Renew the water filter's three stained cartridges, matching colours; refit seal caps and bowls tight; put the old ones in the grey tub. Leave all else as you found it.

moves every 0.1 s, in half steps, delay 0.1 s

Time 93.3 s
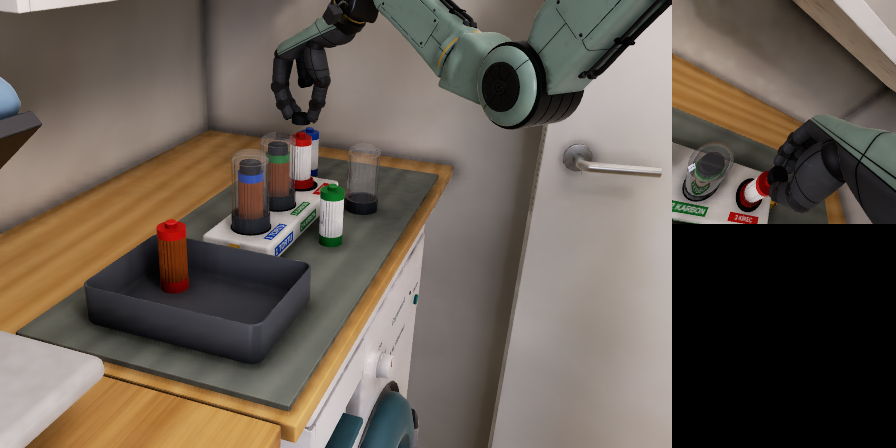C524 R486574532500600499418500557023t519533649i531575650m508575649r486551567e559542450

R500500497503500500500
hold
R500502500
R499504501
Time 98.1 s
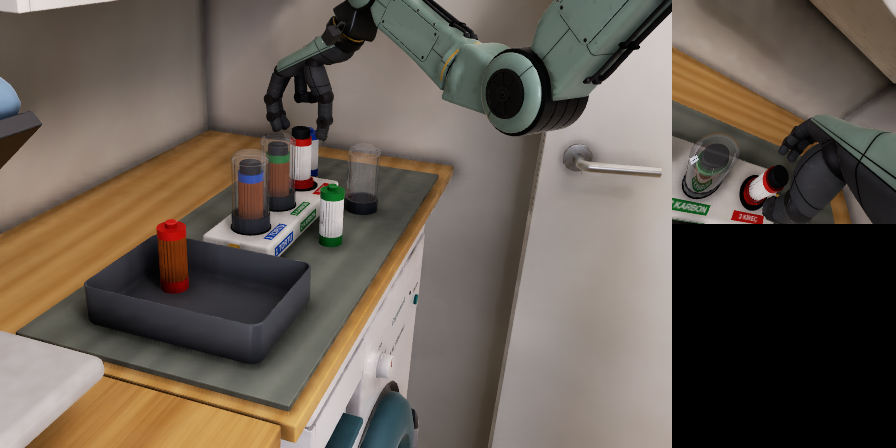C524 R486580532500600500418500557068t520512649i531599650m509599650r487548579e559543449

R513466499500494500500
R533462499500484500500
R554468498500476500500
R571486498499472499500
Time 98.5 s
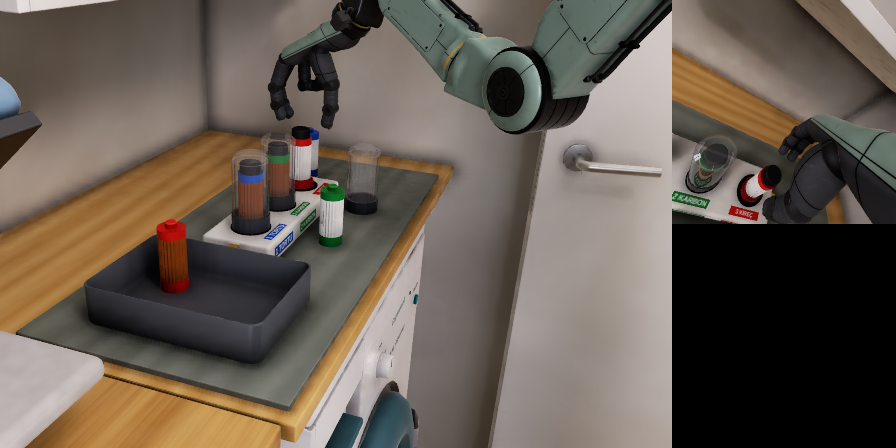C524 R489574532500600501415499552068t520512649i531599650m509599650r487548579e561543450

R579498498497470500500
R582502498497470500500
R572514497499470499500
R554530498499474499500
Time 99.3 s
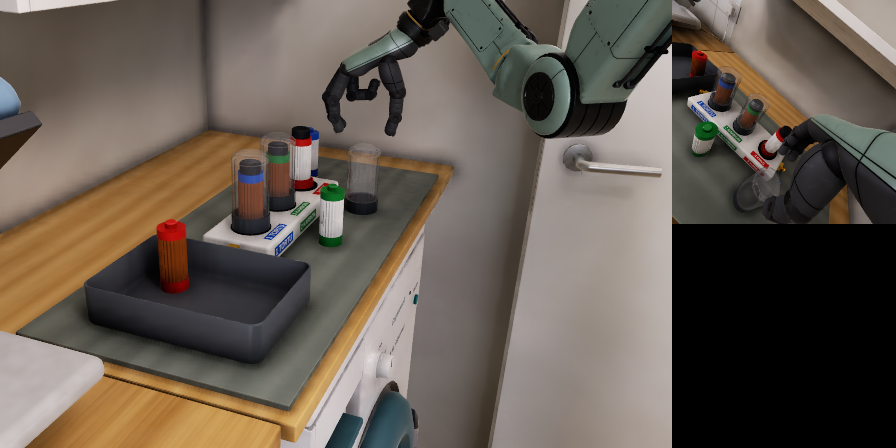C524 R514578530500600500401500517068t520512649i531599650m509599650r487548579e572545452

hold
hold
hold
R499518499t500501500
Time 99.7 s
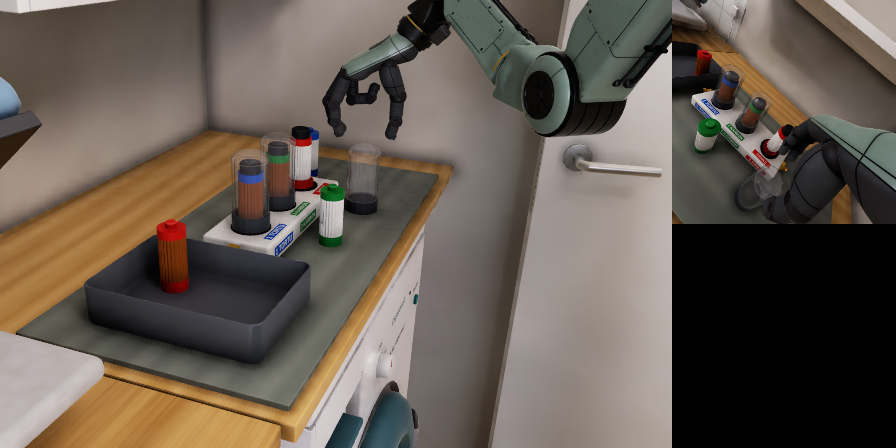C524 R514579531500600500401500515068t520512649i531599650m509599650r487548579e573544453

R499538499
R500552500
R500552500
R501542499
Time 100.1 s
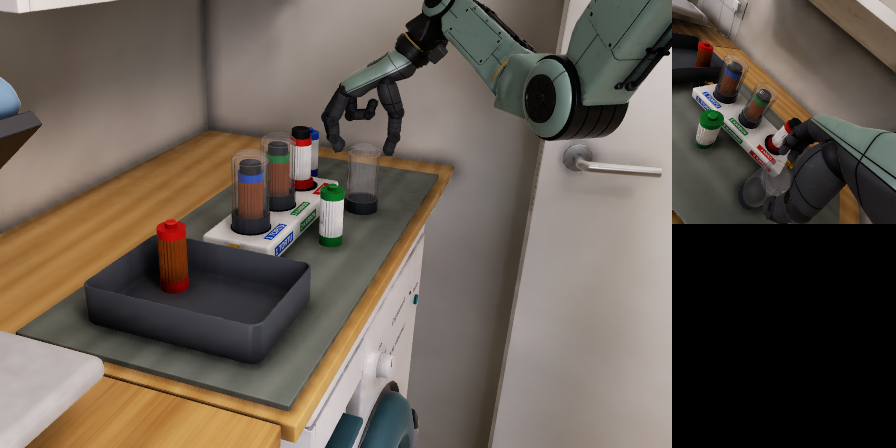C524 R514588531500600500401500515067t519513649i531599650m509599650r487548579e573545452

R501528499
R500514500
hold
hold
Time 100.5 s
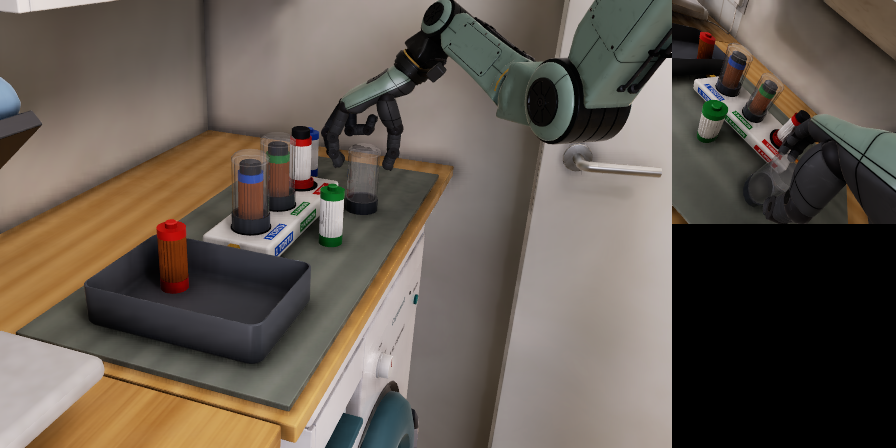C524 R514593531500600500401500515067t519513649i531599650m509599650r487548579e573546451

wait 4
R499500499
hold
hold
hold
Rt500504500i500496500m500497500
Rt500505500i500495500m500495500
Rt500505500i500495500m500495500
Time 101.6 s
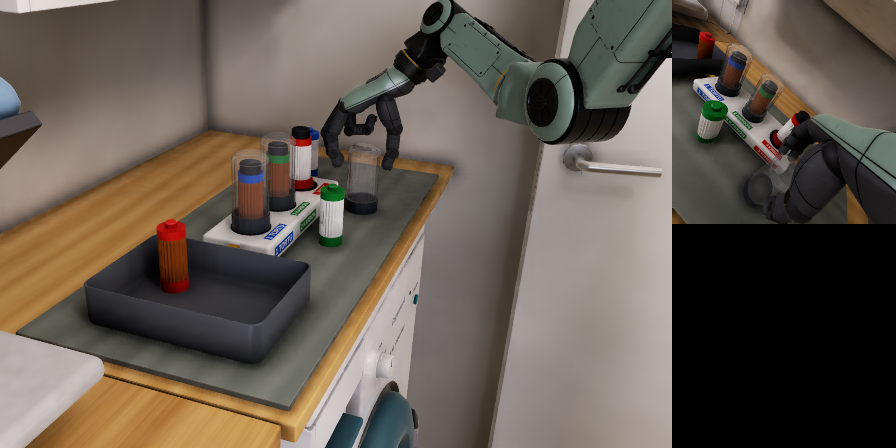C524 R514593530500600500401500515066t520514649i531598650m509598650r487548579e573546450

Rt500504500i500495500m500495500
Rt500504500i500495500m500495500
Rt500499500i500495500m500495500
Ri500495500m500495500
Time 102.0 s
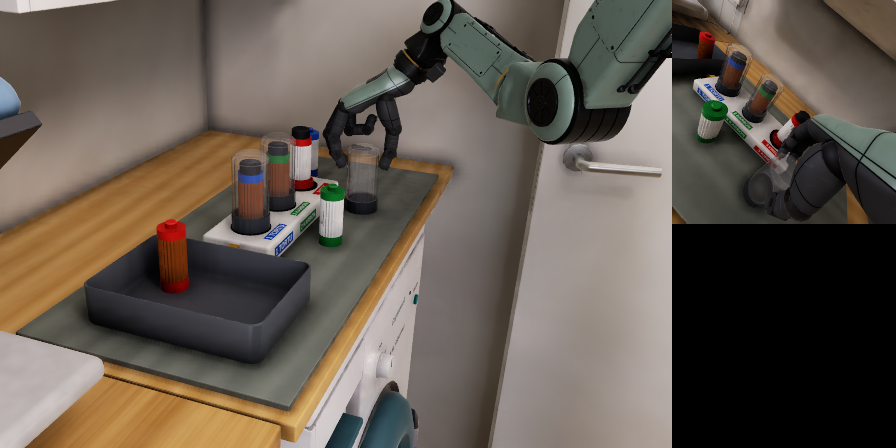C524 R514593530500600500401500515054t520519649i531591650m508592650r487548579e573546450

Rt500498500i500495500m500495500
Ri500495500m500495500
Rt500503500i499500500m499500500
Rt501512499i499497499m500498499r500500499
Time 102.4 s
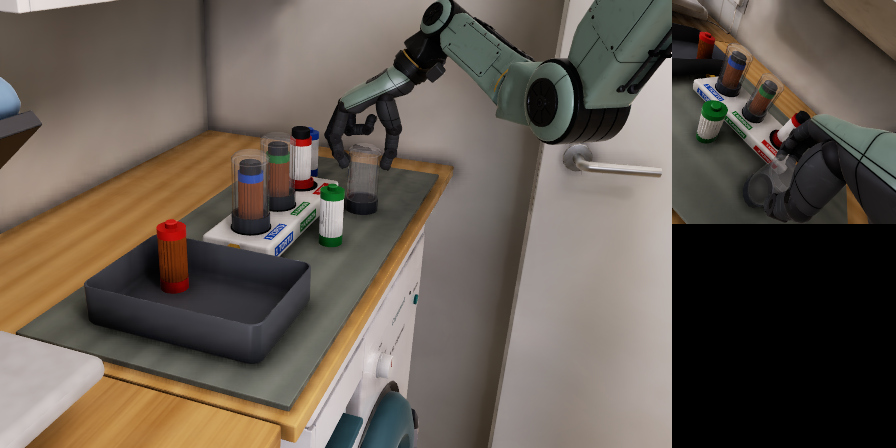C524 R514593531500600500401500515051t519516649i531586650m508586650r487548579e573546450

Rt501521497i499493498m500494497r500500496
Rt501525496i499489498m500489497
Rt501523496r500500496
R500488500t502524496i499487498m499488497r500500497
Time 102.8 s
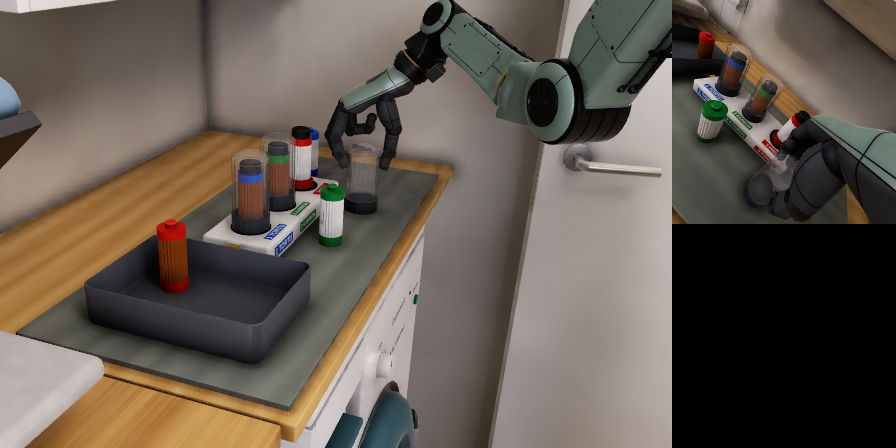C524 R514593531500600500401500515048t519520649i530587650m508586650r487548575e573546450

R501470499500498500500r500500497
R500444500500492500500r500501497
R497416500500484500500
R496400501500480500500r500501497
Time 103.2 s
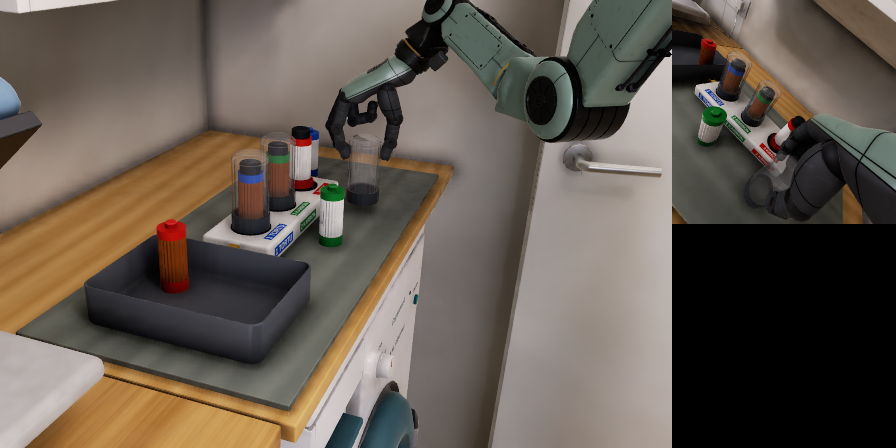C524 R514587530500600500401500513048t519519649i531586650m508586650r487549572e573545452

R493394501499478499500
R486396500497478500500t501524495r500501498
R473400501497478500500
R449420502499476499500r500502498
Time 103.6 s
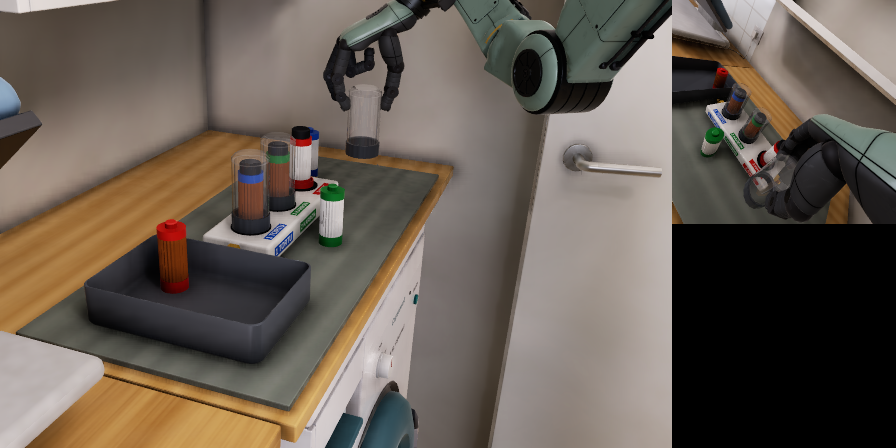C524 R512565531500600501400500497048t519519649i531586650m508586650r487550569e570538461

R418452502499476499500
R402478503499478499500
R405488503500482500500
R429498502501486501500
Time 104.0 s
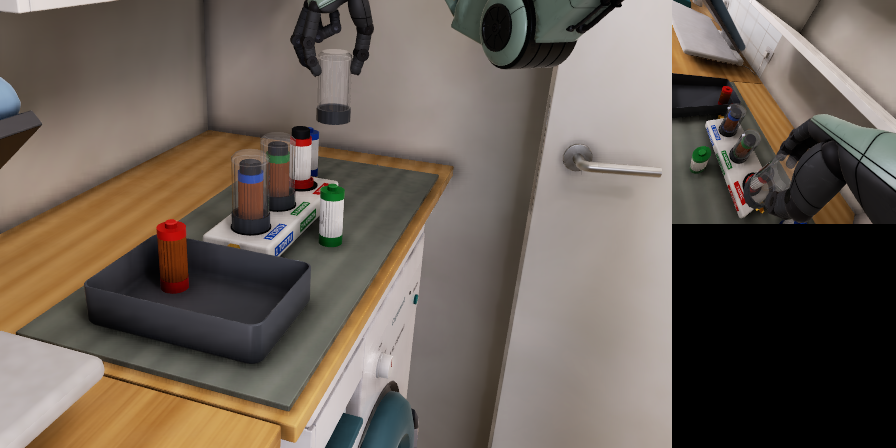C524 R497553531501600500402501479048t519519649i531586650m508586650r487552567e559526470

R462512501501490501500
R487514501500494503500
R497506500
R500502500
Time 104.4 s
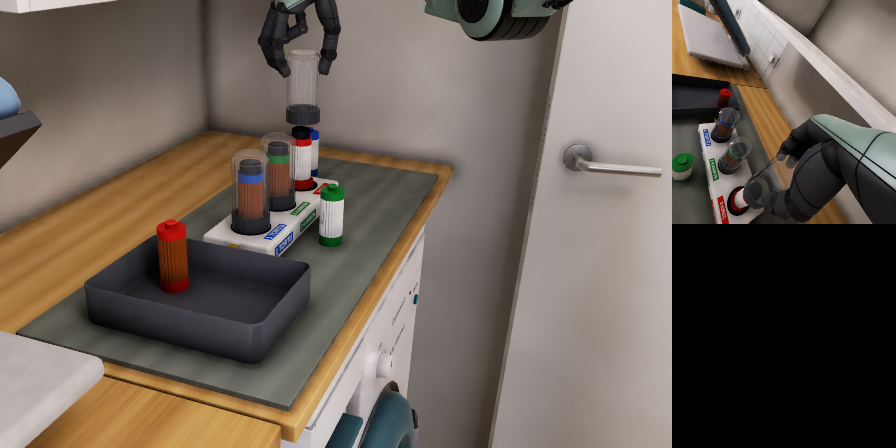C524 R486554532500600499404500471048t519519649i531586650m508586650r487552567e553519473

R500502500
hold
R500504500
R500512497
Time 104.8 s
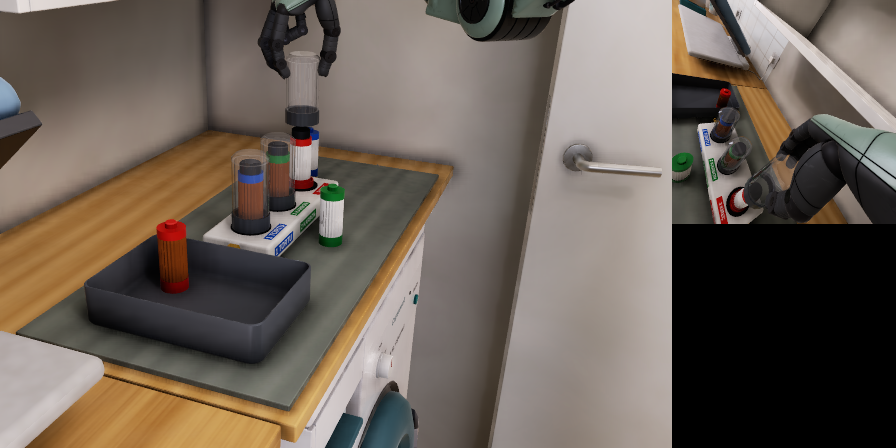C524 R486555532500600500404500471048t519519649i531586650m508586650r487552567e553520472

R499526496501500499500
R499540496
R499552499
R500560500
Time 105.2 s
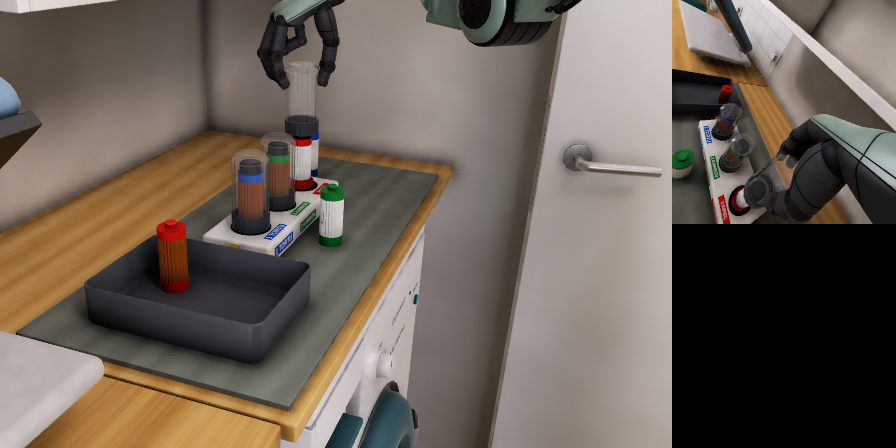C524 R486560531500600500404500471048t519519649i531586650m508586650r487552567e553522471

R501562501
R501558501
R500550500501500501500
R500540497
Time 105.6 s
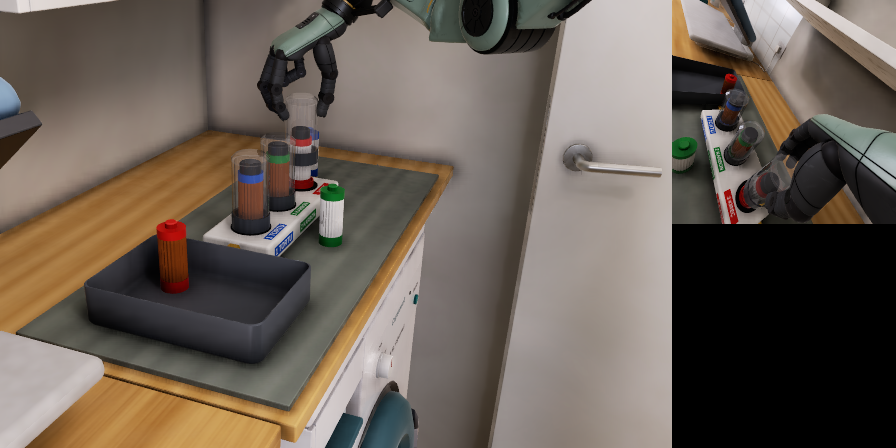C524 R486574531501600500404500471048t519519649i531586650m508586650r487552567e554523470

R501530499
R500520500
R500510500
hold
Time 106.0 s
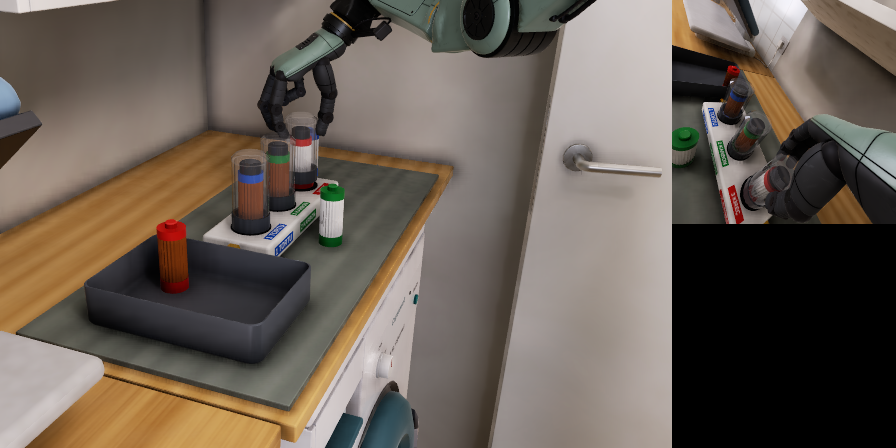C524 R486581531500600500404500471048t519519649i531586650m508585650r487552567e554524469

hold
R500502500500516500500
R501502501500534500500
R501502501500552500500
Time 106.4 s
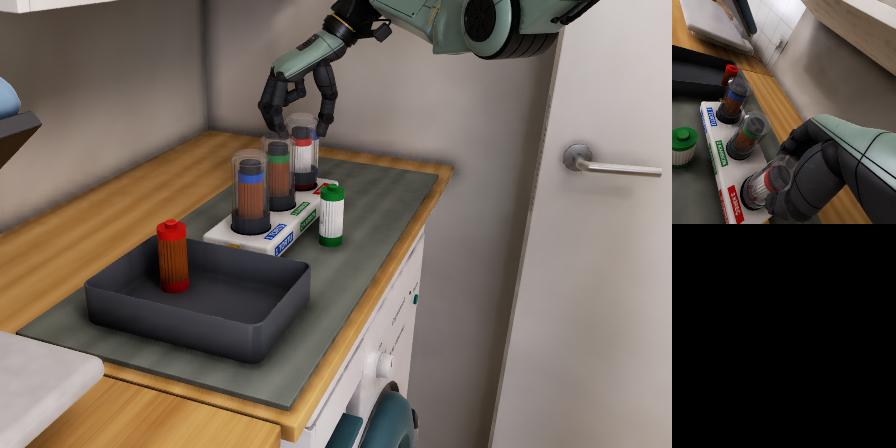C524 R486581531500600500403500476048t519519648i531586650m508585650r487552567e555526468

R501502501501564499500
R500502500501570499500
R500502500500572500500
R501502499500570500500
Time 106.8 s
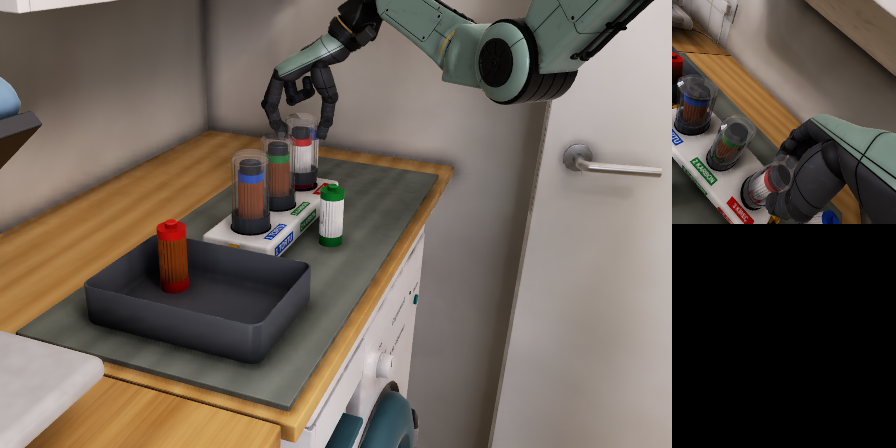C524 R486581532500600500402500520048t518519648i531586650m508586650r487552567e559538457

R501502499500568500500
R500502497500568497500
R500502497500568497500
R500502497501568499500
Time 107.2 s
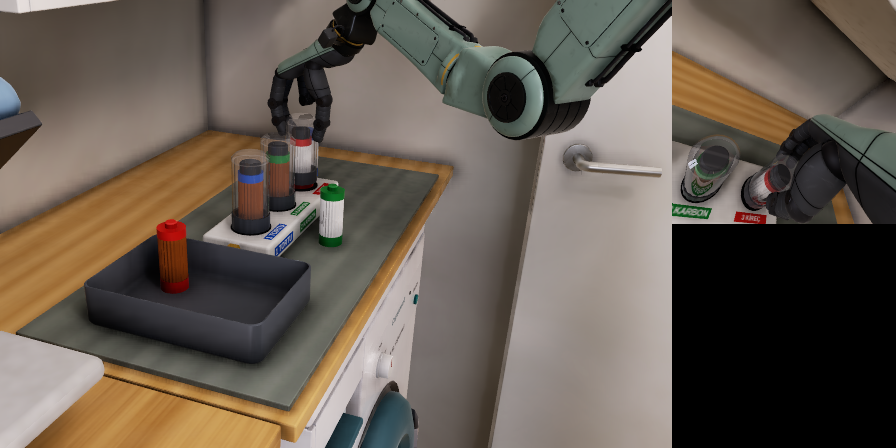C524 R486581532500600500425500566048t518519648i531586650m508586650r487552567e559544447

R500502497501566499500t504524496i498488497m501488497
R499502496499566499500
R499502496499568499500
R497502497500568497500
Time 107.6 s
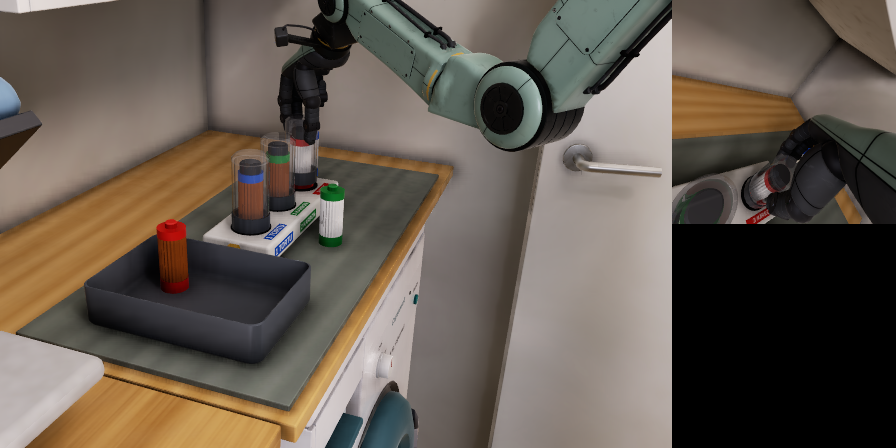C524 R487581532499600500466500594048t518519648i530586650m509586650r487552567e555545442

R496502496500570497500
R496502496499572499500
R496502496499576499500
R494502497499578499500t505524496m499488496
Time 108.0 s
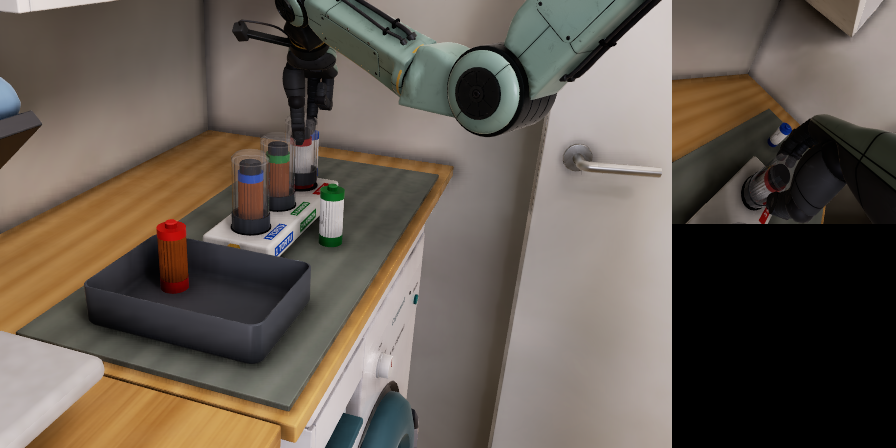C524 R487581532499600500518500598048t518520648i530586650m509586650r487552567e547540443

R494500497499566499500
R493500496499548499500
R494500497500528500500
R494500497500512500500
